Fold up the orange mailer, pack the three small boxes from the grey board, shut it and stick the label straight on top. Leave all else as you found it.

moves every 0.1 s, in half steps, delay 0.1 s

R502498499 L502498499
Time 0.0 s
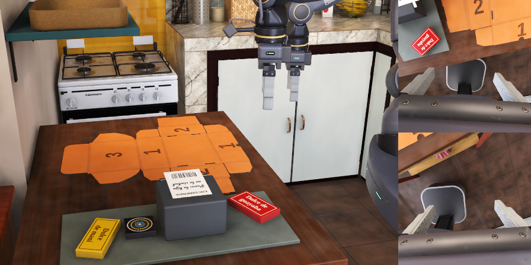C522 R566607584500600500510500599110e635511592 L538587509500600500510500599110e597512460

B501497502
B504488509
L502500499 B509476518
B513464526
B517454533
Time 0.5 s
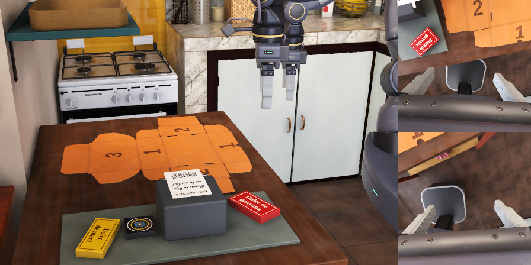C522 R562606587500600500507500600110e631511596 L537587512500600500507500600110e597512464

B520446539
B522442542
B523439545
B523439545
R502500499 B522442543
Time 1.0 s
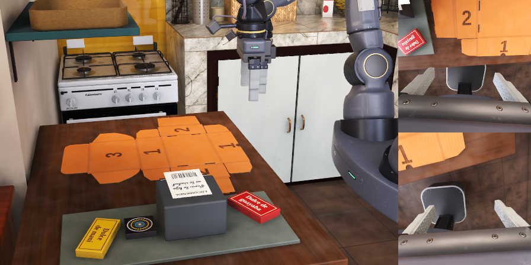C522 R542607604500600500492500600110e610511622 L528587526500600500492500600110e596512486

B521446540
B517454534
B513463527
B510473520
B505486510
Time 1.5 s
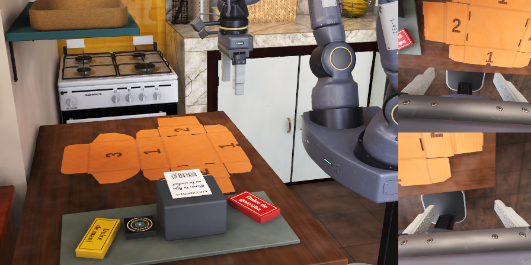C522 R523607615500600500479500598110e588511643 L520587536500600500479500598110e592512506

hold
hold
hold
hold
hold
